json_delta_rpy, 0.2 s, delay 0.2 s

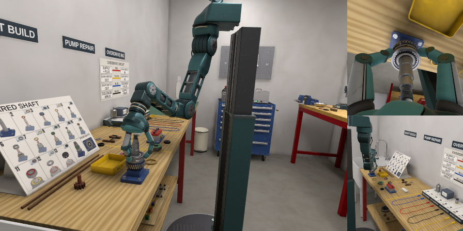R 354 377 89, 0 0 -100, -38 -93 0, 59, tips 0 -36 152, 34 19 152, -33 19 152. Base. Camera 209 1095 381, 1 -98 -19, -100 -2 4

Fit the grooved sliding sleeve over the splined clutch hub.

{"arm": {"grip": 0.45, "thumb": {"thumb_x": 0.0, "thumb_y": -6.8, "thumb_z": 1.2}, "index": {"index_x": 7.3, "index_y": 4.5, "index_z": 1.2}, "middle": {"middle_x": -7.3, "middle_y": 4.0, "middle_z": 1.2}}}
